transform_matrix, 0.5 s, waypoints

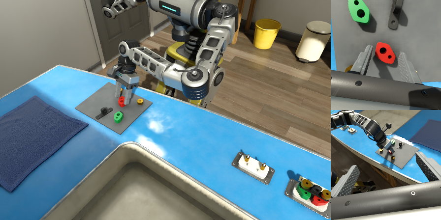R 250 -246 323, 46 77 -44, 86 -50 2, 110. L 421 31 34, 34 0 -94, -1 -100 0, 50. Base. Camera 784 671 688, -48 -51 -72, -71 70 -3
right matrix: 0.206 0.865 0.458 0.250 0.385 -0.502 0.775 -0.246 0.900 0.017 -0.436 0.323; gripper: 0.110
left matrix: 0.941 -0.010 0.340 0.421 -0.010 -1.000 -0.003 0.031 0.340 0.000 -0.941 0.034; gripper: 0.050
base: 0.000 0.000 0.000

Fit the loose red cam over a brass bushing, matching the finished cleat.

right matrix: 0.206 0.865 0.458 0.250 0.386 -0.502 0.774 -0.246 0.899 0.017 -0.437 0.323
left matrix: 0.940 -0.010 0.340 0.422 -0.010 -1.000 -0.004 0.032 0.340 0.000 -0.940 0.025; gripper: 0.010
